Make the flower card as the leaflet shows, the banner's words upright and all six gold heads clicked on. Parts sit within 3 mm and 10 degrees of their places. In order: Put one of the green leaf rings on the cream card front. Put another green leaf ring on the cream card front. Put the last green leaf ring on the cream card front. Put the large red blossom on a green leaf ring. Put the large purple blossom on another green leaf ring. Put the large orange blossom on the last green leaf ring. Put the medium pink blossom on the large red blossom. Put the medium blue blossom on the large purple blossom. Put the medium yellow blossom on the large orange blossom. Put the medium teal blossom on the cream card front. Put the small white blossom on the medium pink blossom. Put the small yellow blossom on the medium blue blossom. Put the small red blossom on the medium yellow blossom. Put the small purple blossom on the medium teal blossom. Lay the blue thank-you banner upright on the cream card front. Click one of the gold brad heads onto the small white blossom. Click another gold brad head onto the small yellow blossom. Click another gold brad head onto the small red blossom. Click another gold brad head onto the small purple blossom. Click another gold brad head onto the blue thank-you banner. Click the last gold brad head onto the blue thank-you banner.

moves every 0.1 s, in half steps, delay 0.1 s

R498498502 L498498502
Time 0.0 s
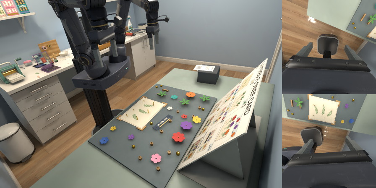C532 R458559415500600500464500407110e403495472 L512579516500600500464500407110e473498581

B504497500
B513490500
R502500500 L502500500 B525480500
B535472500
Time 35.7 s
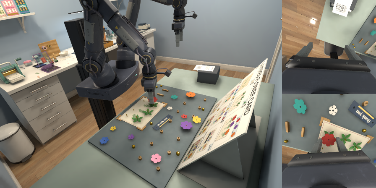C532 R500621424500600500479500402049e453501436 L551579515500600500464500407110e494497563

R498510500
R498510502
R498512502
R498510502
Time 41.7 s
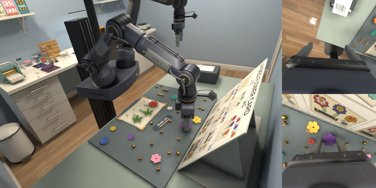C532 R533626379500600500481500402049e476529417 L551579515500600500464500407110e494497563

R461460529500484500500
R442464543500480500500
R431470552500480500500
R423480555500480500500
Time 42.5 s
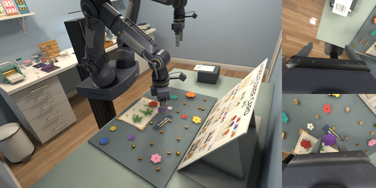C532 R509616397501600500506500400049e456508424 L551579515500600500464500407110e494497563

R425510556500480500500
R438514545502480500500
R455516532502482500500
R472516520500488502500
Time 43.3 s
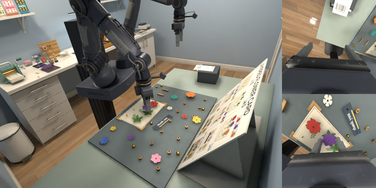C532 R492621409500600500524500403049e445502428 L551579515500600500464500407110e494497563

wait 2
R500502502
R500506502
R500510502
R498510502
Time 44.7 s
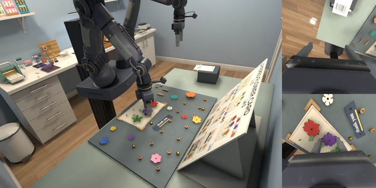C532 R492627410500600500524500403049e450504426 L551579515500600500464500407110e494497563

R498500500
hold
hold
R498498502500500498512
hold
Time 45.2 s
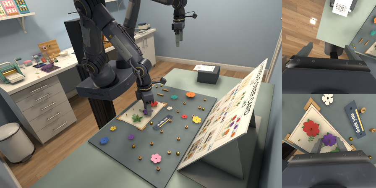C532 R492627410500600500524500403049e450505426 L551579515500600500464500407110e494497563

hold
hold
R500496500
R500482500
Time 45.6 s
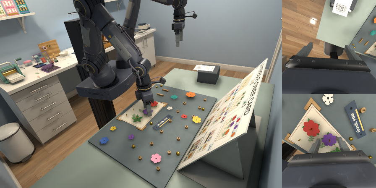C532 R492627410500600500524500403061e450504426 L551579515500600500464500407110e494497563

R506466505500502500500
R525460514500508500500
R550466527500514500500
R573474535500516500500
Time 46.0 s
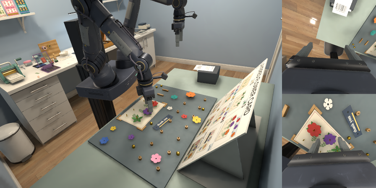C532 R496621411500600500520500402061e447503428 L551579515500600500464500407110e494497563

R583480539500516500500
R588486544500518500500
R590490546500518500500
R588494544500516500500
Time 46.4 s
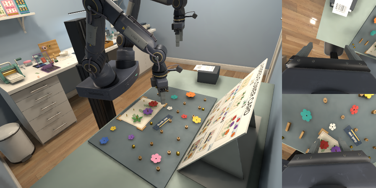C532 R513618419500600500508500400061e456504432 L551579515500600500464500407110e494497563

R588496544500516500500
R589502542500518500500
R589506542500518498500
R587510542500516498500
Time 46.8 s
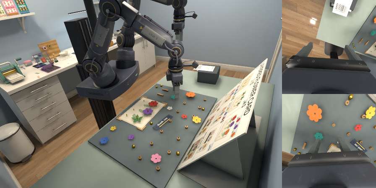C532 R532618428499600500495500400061e470510437 L551579515500600500464500407110e494497563

R583514541500516498500
R565518532500518498500
R546518522500516498500
R527514512500510500500
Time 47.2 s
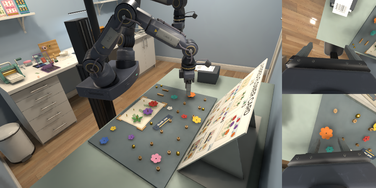C532 R548621435500600500483500401061e482518442 L552579515500600500464500407110e494497563

R513510507
R504506502
hold
hold
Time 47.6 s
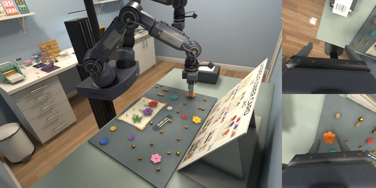C532 R551623436500600500480500402061e486521444 L551579515500600500464500407110e494497563

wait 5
R498500500
hold
hold
hold
R500506500
R500512500
R500514500
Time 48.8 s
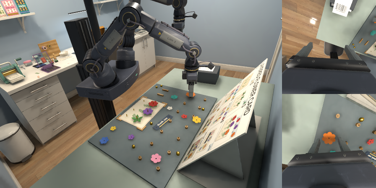C532 R551624436500600500480500402061e486522444 L551579515500600500464500407110e494497563

R498510502
R498508502
R498506500
hold
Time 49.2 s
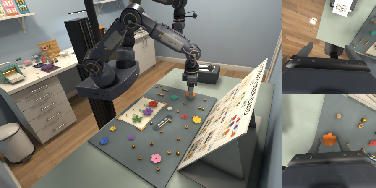C532 R551627436500600500480500402061e487523444 L551579515500600500464500407110e494497563

hold
hold
R498498502500500498486
hold
hold
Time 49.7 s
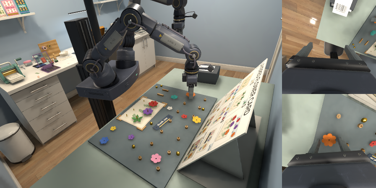C532 R551627436500600500480500402061e487523444 L551579515500600500464500407110e494497563

hold
hold
hold
R498492500
R498480500
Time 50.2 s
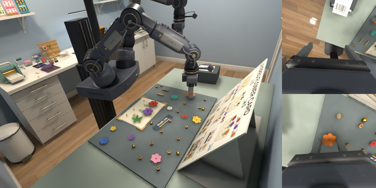C532 R551627436500600500480500402049e487523444 L551579515500600500464500407110e494497563

R485470493500496500500
R460466480500490500500e468468493
R433466466500486500500
R414470456500484500500
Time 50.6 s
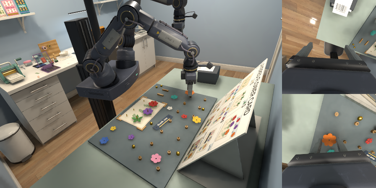C532 R548622435500600500483500401049e483519443 L551579515500600500464500407110e494497563

R404478449500486500500
R402484449500486502500
R402488449500484502500
R400492449500484502500
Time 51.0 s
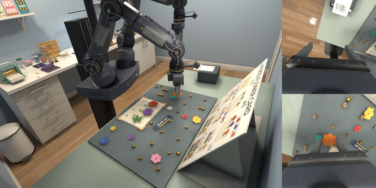C532 R529617425501600500494500400049e469509437 L551579515500600500464500407110e494497563

R400494449500486500500
R400496449500486500500
R402500449500484500500
R402502451500484502500
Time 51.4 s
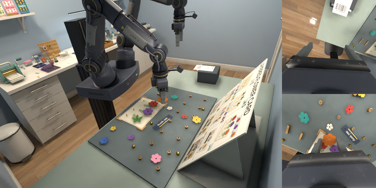C532 R509616414501600500505500400049e454503431 L551579515500600500464500407110e494497563

R404506451500486502500
R402510449500486500500
R416514456500486500500
R435514468498484500500
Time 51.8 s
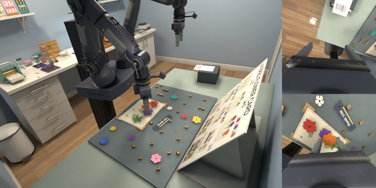C532 R489618404500600501516501401049e442501428 L551579515500600500464500407110e494497563

R460512480498488502500
R477510490
R486508495
R494504499500500500500
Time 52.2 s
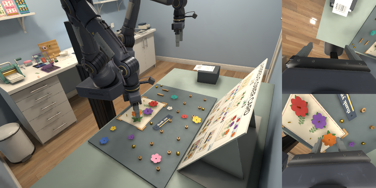C532 R479621399500600500524500403049e438501426 L551579515500600500464500407110e494497563

hold
R500498502
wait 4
R500498502
hold
hold
hold
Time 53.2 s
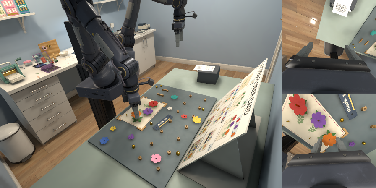C532 R479621399500600500524500403049e438501426 L551579515500600500464500407110e494497563

R500502502
R500506504
R500508504
R498510502
R498512502
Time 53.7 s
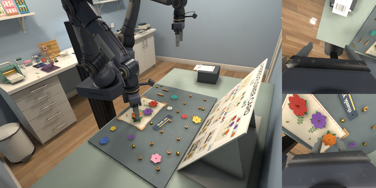C532 R479622399500600500524500403049e439502425 L551579515500600500464500407110e494497563

R498512502
R500510502
R498510502
R498510502
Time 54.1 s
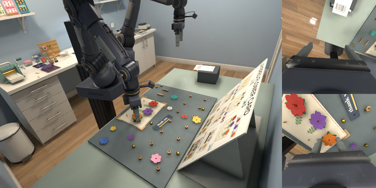C532 R479625399500600500524500403049e440503424 L551579515500600500464500407110e494497563

R498510502
R500510502
hold
hold
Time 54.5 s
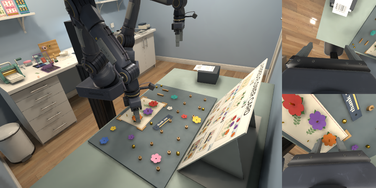C532 R479627399500600500524500403049e442504423 L551579515500600500464500407110e494497563

hold
hold
R498498500500500500511
hold
hold
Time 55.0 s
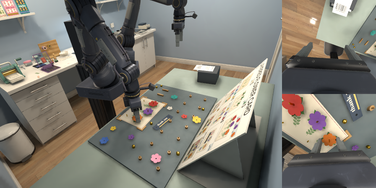C532 R479628399500600500524500403049e442504423 L551579515500600500464500407110e494497563

hold
R500496502
R500480502
R500466498500504498500
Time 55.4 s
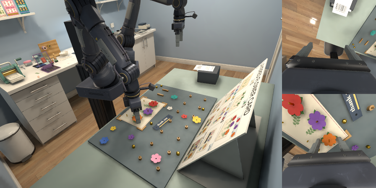C532 R479627399500600500524500403060e442504423 L551579515500600500464500407110e494497563

R506462480500516498500
R512470461500528500500
R519476443500534502500
R524480434500536500500
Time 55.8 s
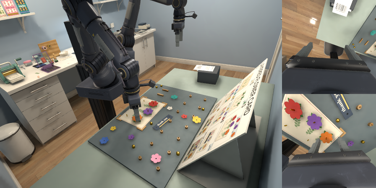C532 R480621395500600500514500401060e439502425 L551579515500600500464500407110e494497563

R524484430500536500500
R522490432500534500500
R522494430500536500500
R524496428498536500500
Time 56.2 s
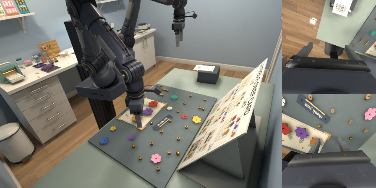C532 R485618381500600501488501401060e444506421 L551579515500600500464500407110e494497563

R524498430498536500500
R524498430500534500500
R524502430500534500500
R524506428498536500500
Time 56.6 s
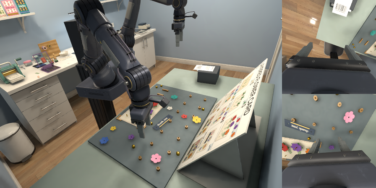C532 R490617365500600501463500407060e451513415 L551579515500600500464500407110e494497563

R524510432498536498500
R522512434498536498500
R517516445500534500500
R514516459500530500500
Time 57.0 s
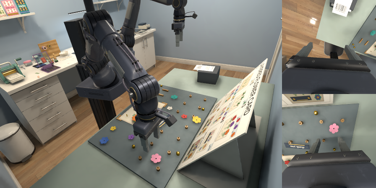C532 R496620350500600500440500420060e458523408 L551579515500600500464500407110e494497563

R508514475500520500500
R505510486
hold
R500500500
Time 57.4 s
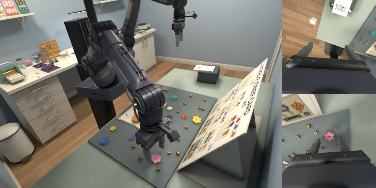C532 R498623344500600501429500430060e462531405 L551579515500600500464500407110e494497563

hold
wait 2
R498510502498500500487
R498520502
R498526502
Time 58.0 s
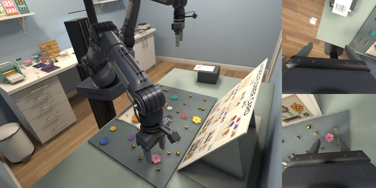C532 R498624343500600500429500430060e462531404 L551579515500600500464500407110e494497563

R500522502
R500518502
R500508502
hold
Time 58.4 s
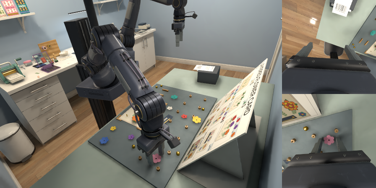C532 R498629343500600500429500430047e463533403 L551579515500600500464500407110e494497563

hold
R498498502500500500487
hold
hold
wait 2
